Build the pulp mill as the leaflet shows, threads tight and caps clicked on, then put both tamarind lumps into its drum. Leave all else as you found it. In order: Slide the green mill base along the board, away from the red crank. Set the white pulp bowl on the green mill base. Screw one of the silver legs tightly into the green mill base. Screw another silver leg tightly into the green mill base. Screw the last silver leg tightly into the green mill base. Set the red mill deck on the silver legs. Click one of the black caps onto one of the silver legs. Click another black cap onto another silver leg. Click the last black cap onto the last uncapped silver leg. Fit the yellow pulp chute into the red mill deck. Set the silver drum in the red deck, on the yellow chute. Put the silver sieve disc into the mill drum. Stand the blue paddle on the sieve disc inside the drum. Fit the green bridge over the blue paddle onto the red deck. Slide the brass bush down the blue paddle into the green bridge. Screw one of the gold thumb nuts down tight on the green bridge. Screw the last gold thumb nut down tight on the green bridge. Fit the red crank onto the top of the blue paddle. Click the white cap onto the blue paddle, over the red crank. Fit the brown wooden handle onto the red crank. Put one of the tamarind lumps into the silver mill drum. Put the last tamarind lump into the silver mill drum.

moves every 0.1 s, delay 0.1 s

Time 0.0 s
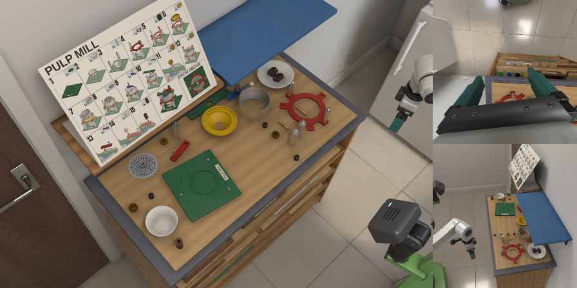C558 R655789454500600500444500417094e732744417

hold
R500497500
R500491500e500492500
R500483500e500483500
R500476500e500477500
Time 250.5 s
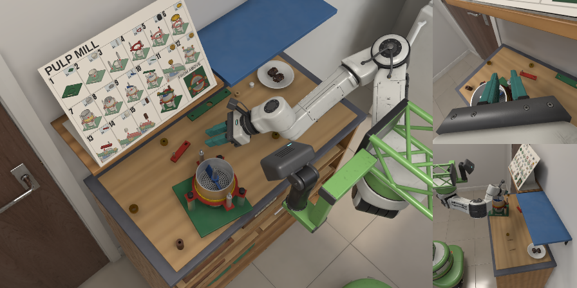C558 R499772425418557502503501600027e623716454

hold
hold
R501507506500505499514
R501517514500510498500
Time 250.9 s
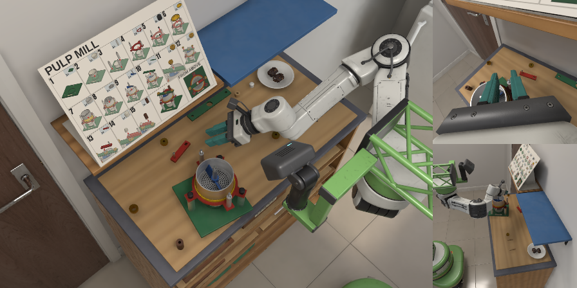C558 R499772425418557502504501600027e623716454

R501530527499518496500
R502540538498524495500
R502547544497528494500
R501548547497529494500
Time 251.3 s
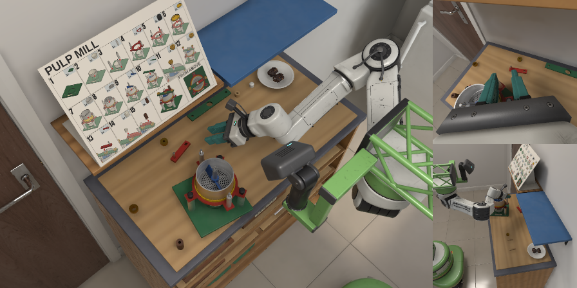C558 R500783435424561520527502596035e619724457

R501546548497529494500
R502544549497529495500
R503541552496530495500
R503538555495530496500
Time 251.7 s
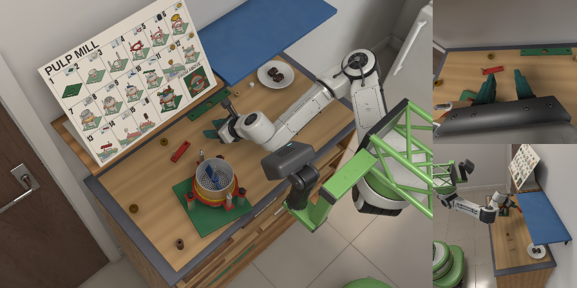C558 R500803455443568545564503577041e609737460

R502533558495529496500
R501529559494529497500
R501523556494530498500
R501519551494530499500
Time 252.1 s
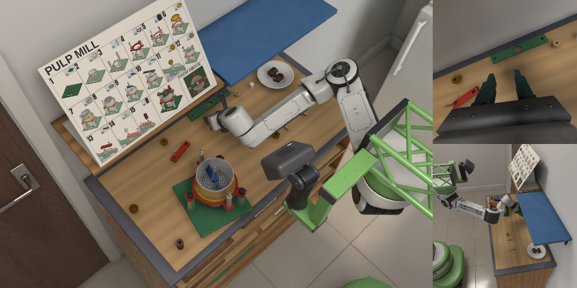C558 R501818479469575558590503544041e599747460

R501515545494529499500
R501512539493529500500
R501509532493530501500
R501506526494530502500e465508490
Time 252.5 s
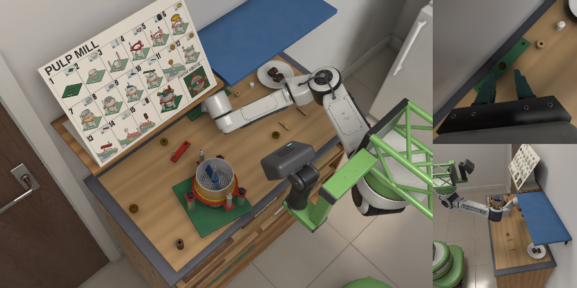C558 R502825498496581558600504502041e587753458

R501504520494529502500
R501503515494529503500
R502503510495529504500
R502502506496528504500
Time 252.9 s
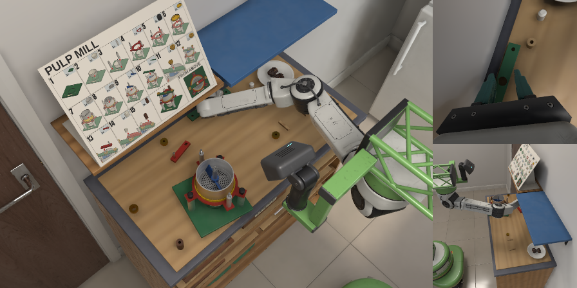C558 R503828507517586548591505460041e573757453

R501501503496523503500
R501501500497518503500
R501501499498512502500
R500499500499506501500
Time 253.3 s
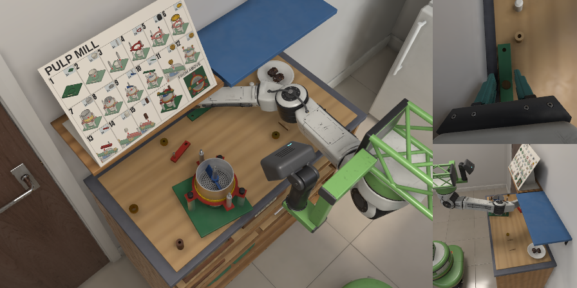C558 R504829509527590535572506431041e563760448

R500499500500503500500
R500499500500503500500
hold
hold
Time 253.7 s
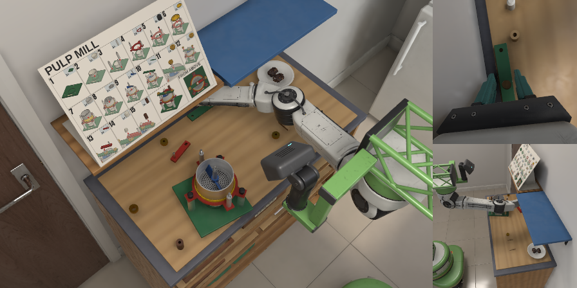C558 R504829509528590532567506426041e560761446

hold
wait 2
R503508504501500501500
R506515507
R506517507
